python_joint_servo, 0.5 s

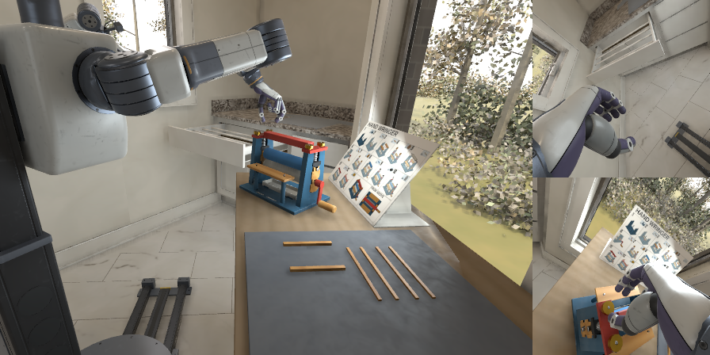R joints 109 25 -111 77 74 -93 107, 668 -217 1096, 0 0 -100, 52 -86 1, 37, tips 15 21 124, 24 72 125, 6 73 125, -10 40 66, -21 39 60. L joints 93 73 -57 119 77 -100 51, 471 350 1219, 0 0 -100, -98 -20 0, 42, tips 15 -18 125, 21 -75 125, 4 -76 125, -12 -76 122, -27 -78 109. Torso joints 729. Base. Camera -301 -707 1258, 83 43 -35, 47 -88 4
right.servo_j([1.906, 0.443, -1.936, 1.342, 1.293, -1.629, 1.874])
right.gripper.move(0.037)
right.move_thumb(0.015, 0.021, 0.124)
right.move_index(0.024, 0.072, 0.125)
right.move_middle(0.006, 0.073, 0.125)
right.move_ring(-0.010, 0.040, 0.066)
right.move_little(-0.021, 0.039, 0.060)
left.servo_j([1.630, 1.279, -0.999, 2.080, 1.349, -1.745, 0.897])
left.gripper.move(0.042)
left.move_thumb(0.015, -0.018, 0.125)
left.move_index(0.021, -0.075, 0.125)
left.move_middle(0.004, -0.076, 0.125)
left.move_ring(-0.012, -0.076, 0.122)
left.move_little(-0.027, -0.078, 0.109)
torso.move(0.729)
base.move(0.000, 0.000, 0.000)

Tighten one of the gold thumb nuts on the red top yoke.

right.servo_j([1.986, 0.570, -1.950, 1.530, 1.290, -1.598, 1.816])
right.move_index(0.023, 0.072, 0.125)
right.move_little(-0.021, 0.039, 0.059)
left.servo_j([1.634, 1.277, -0.997, 2.083, 1.352, -1.751, 0.899])
left.move_thumb(0.016, -0.018, 0.124)
left.move_index(0.021, -0.075, 0.126)
torso.move(0.728)
